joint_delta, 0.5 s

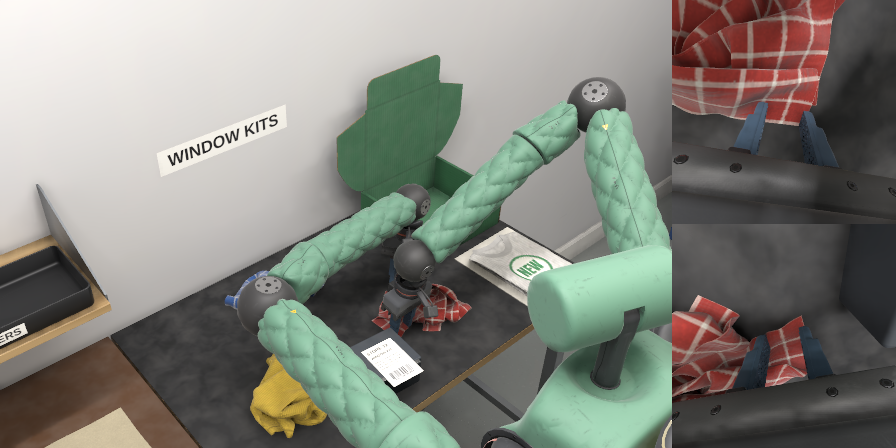R joints -54 146 49 130 93 -57 84, 597 -100 22, 14 1 -99, -7 100 0, 34. L joints 92 3 -94 84 99 -101 23, 705 -203 21, -16 25 -96, 85 53 0, 37. Torso joints 492. Base. Camera -289 776 1223, 63 -50 -59, -62 -78 -2

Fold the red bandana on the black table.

R497503498499495502503496 L497501498502498501501496 B500500500
